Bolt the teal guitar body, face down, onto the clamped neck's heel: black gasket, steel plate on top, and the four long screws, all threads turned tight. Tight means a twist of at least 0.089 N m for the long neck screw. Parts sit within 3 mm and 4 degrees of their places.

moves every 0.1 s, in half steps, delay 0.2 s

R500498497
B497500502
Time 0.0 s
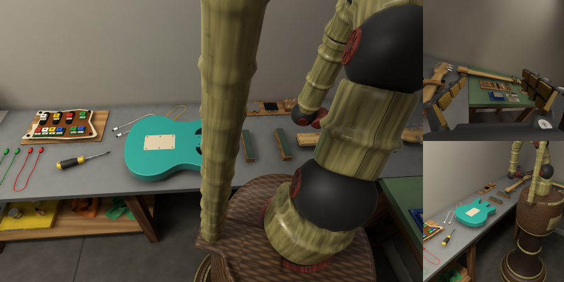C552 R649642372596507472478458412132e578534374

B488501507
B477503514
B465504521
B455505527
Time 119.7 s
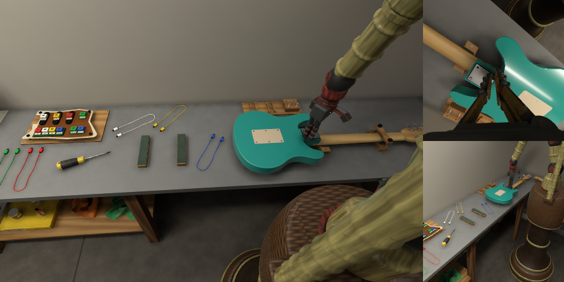C552 R607681406500600500418500442007e600519358

R494496501500622500500
R494496501500622500500
R495496503502624500500
R495496503502624500500
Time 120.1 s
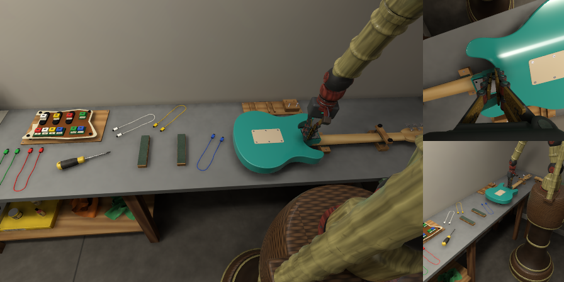C552 R606681406500600500404500528007e600519358

R497496504500622500500
R499496504500622500500
R499496504500622498500
R501496504500622498500
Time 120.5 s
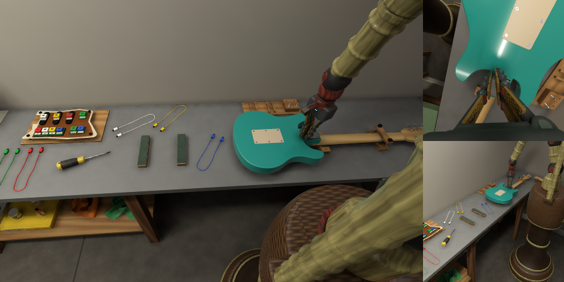C552 R605681407500600500462500593007e599519358

R501496504502622498500
R504496503502622500500
R506496503500622500500
R506496501500622500500
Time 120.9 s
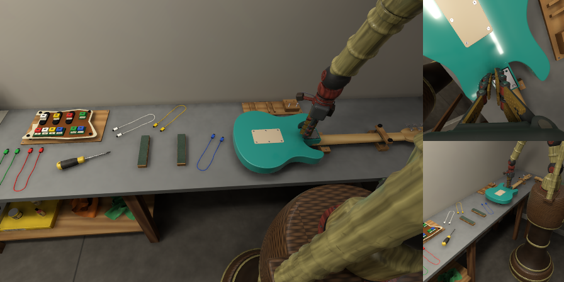C552 R605681408500600500549500587007e599520359

R506496501500614498510
R502496498500574498500
R500496498
R498496498500504500500
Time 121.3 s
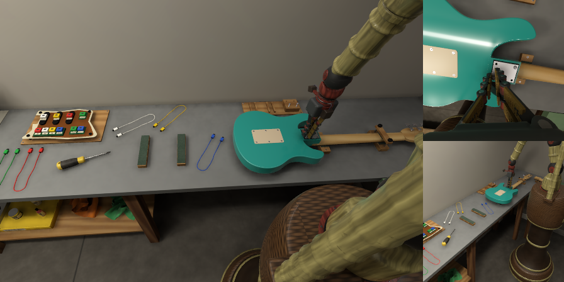C552 R606681409500600500598500519007e600520359

hold
hold
R500496498500490500500
R499494494500450500500
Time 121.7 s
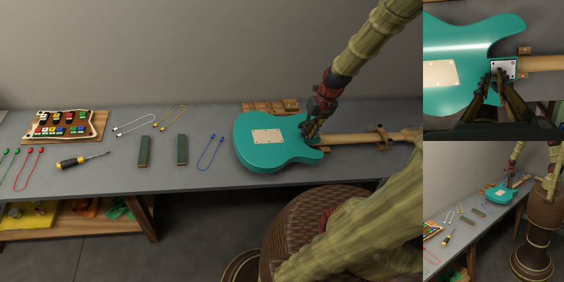C552 R606681409500600500600500506018e600520359

R500492492500406500500
R498492491500382500500
R497494493500378500500
R499498494500378500500
